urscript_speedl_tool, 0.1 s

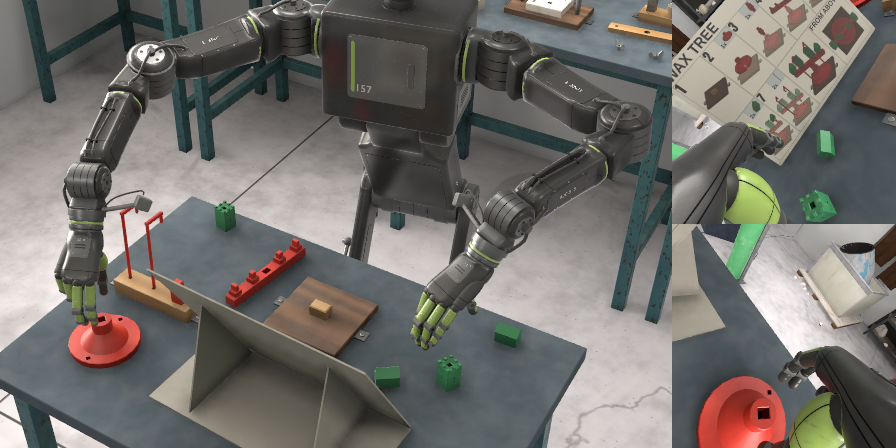R -441 1231 1361, 1 100 0, -13 0 -99, 66, tips 15 7 124, 24 87 125, 6 88 125, -10 40 67, -21 39 59. L 176 1186 1262, 1 100 1, 85 -1 52, 96, tips 15 12 123, 21 -106 124, 4 -106 125, -13 -107 122, -28 -104 102. Base. Camera 1327, 0 61 79, 100 1 0

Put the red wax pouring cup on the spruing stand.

speedl(in_tool([0.001, 0.003, 0.002, 0.00, 0.00, 0.00]), a=5) # right
rq_move(80) # right
set_thumb([0.000, 0.000, 0.000]) # right
set_index([0.000, 0.000, 0.000]) # right
set_middle([0.000, 0.000, 0.000]) # right
set_ring([0.000, 0.000, 0.000]) # right
set_little([0.000, 0.000, 0.000]) # right
speedl(in_tool([-0.022, 0.002, 0.019, 0.00, 0.00, 0.00]), a=5) # left
rq_move(0) # left
set_thumb([0.000, 0.000, 0.000]) # left
set_index([0.000, 0.000, 0.000]) # left
set_middle([0.000, 0.000, 0.000]) # left
set_ring([0.000, 0.000, 0.000]) # left
set_little([0.000, 0.000, 0.000]) # left
set_base([0.000, 0.000, 0.00])
